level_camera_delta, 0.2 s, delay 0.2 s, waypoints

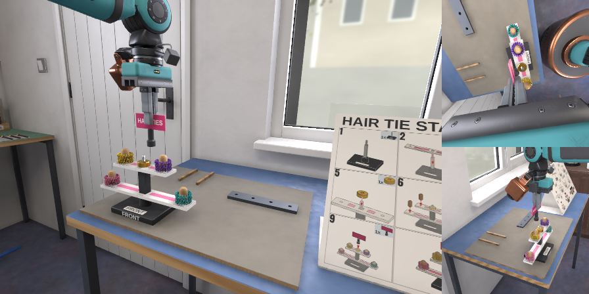R -164 65 537, 0 100 0, -45 0 -89, 2. Camera 1059, 1 23 97, 100 -3 0

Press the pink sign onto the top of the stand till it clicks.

R484512484500496500498
